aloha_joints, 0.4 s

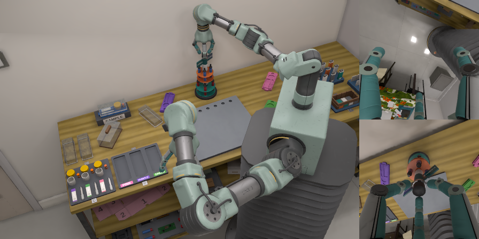R joints 79 51 -52 55 121 -141 -119, 558 -521 282, 0 0 -100, -99 15 0, 40, tips 0 -28 146, 24 14 146, -24 14 146. L joints 129 62 -91 120 -110 139 -79, 338 302 464, 0 0 -100, 0 -100 0, 142, tips 0 82 147, 71 -41 147, -71 -41 147. Torso joints 427. Base. Camera 30 933 1429, 30 -61 -73, -93 -36 -8
[2.246, 1.075, -1.583, 2.094, -1.912, 2.428, -1.384, 1.00, 0.000, 0.082, 0.147, 0.071, -0.041, 0.147, -0.071, -0.041, 0.147, 1.374, 0.884, -0.905, 0.961, 2.106, -2.453, -2.075, 0.28, 0.000, -0.028, 0.146, 0.024, 0.014, 0.146, -0.024, 0.014, 0.146, 0.427, 0.000, 0.000, 0.000]

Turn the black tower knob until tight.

[2.247, 1.075, -1.583, 2.095, -1.912, 2.428, -1.383, 1.00, 0.000, 0.082, 0.147, 0.071, -0.041, 0.147, -0.071, -0.041, 0.147, 1.391, 0.898, -0.953, 0.973, 2.115, -2.414, -1.843, 0.18, 0.000, -0.022, 0.146, 0.018, 0.010, 0.146, -0.017, 0.010, 0.146, 0.427, 0.000, 0.000, 0.000]
